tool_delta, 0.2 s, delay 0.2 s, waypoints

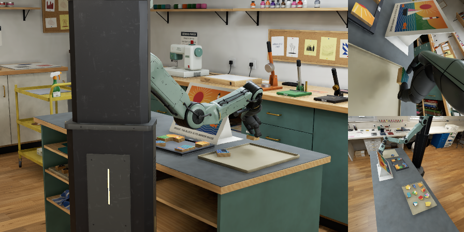R 367 533 2221, 38 92 9, -22 0 98, 19, tips 23 29 129, 23 82 131, 8 53 78, -13 50 70. Base. Camera 599, 0 20 98, 100 0 0

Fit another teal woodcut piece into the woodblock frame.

R523383485530500570485t500506498i502491497m500501498r500500499 B500500500
